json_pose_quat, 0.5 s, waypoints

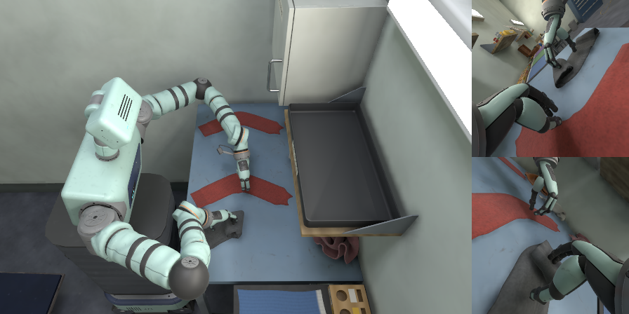R 415 -86 36, 9 3 -100, 93 37 10, 61, tips 13 3 104, 18 76 105, 4 76 105. L 493 76 40, 4 -13 -99, -24 96 -14, 9, tips 13 -29 104, 18 -50 105, 3 -50 105. Base. Camera 485 -621 1072, -2 63 -77, 100 0 -2
{"right": {"position": [0.415, -0.086, 0.036], "rotation": [0.029, 0.561, 0.826, 0.039], "gripper": 0.061, "thumb": [0.013, 0.003, 0.104], "index": [0.018, 0.076, 0.105], "middle": [0.004, 0.076, 0.105]}, "left": {"position": [0.493, 0.076, 0.040], "rotation": [0.010, -0.123, 0.990, -0.068], "gripper": 0.009, "thumb": [0.013, -0.029, 0.104], "index": [0.018, -0.050, 0.105], "middle": [0.003, -0.050, 0.105]}, "base": [0.000, 0.000, 0.000]}

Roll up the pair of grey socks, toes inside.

{"right": {"position": [0.436, -0.077, 0.070], "rotation": [-0.055, 0.567, 0.818, -0.081], "thumb": [0.013, 0.002, 0.104], "middle": [0.004, 0.075, 0.105]}, "left": {"position": [0.478, 0.079, 0.040], "rotation": [0.011, -0.132, 0.989, -0.068], "thumb": [0.013, -0.028, 0.104]}}
